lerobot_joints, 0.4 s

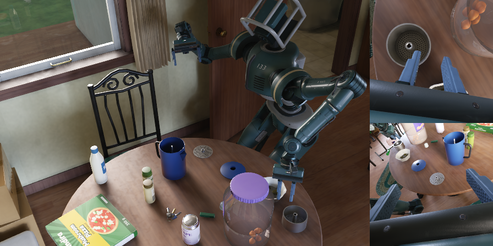R joints 36 53 4 119 -63 85 -20, 381 -201 347, 20 88 -42, 97 -25 -6, 110. L joints 21 126 -58 124 -110 38 83, 276 572 115, 25 36 -90, 80 -60 -1, 36. Torso joints 314. Base. Camera 956 1509 1317, -24 -76 -60, -94 34 -5
{"right_j1.pos": 35.8, "right_j2.pos": 53.0, "right_j3.pos": 4.2, "right_j4.pos": 119.5, "right_j5.pos": -63.4, "right_j6.pos": 85.2, "right_j7.pos": -20.1, "right_grip.pos": 100, "left_j1.pos": 20.6, "left_j2.pos": 126.5, "left_j3.pos": -57.8, "left_j4.pos": 123.9, "left_j5.pos": -109.6, "left_j6.pos": 38.1, "left_j7.pos": 83.1, "left_grip.pos": 32, "t1.pos": 314.0, "forward.pos": 0.0, "left.pos": 0.0, "turn_left.pos": 0.0}

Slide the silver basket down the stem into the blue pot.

{"right_j1.pos": 35.8, "right_j2.pos": 52.9, "right_j3.pos": 4.2, "right_j4.pos": 119.5, "right_j5.pos": -63.5, "right_j6.pos": 85.2, "right_j7.pos": -20.1, "right_grip.pos": 100, "left_j1.pos": 20.8, "left_j2.pos": 126.2, "left_j3.pos": -63.6, "left_j4.pos": 116.4, "left_j5.pos": -105.6, "left_j6.pos": 35.8, "left_j7.pos": 82.6, "left_grip.pos": 32, "t1.pos": 314.0, "forward.pos": -0.2, "left.pos": 0.1, "turn_left.pos": 0.0}
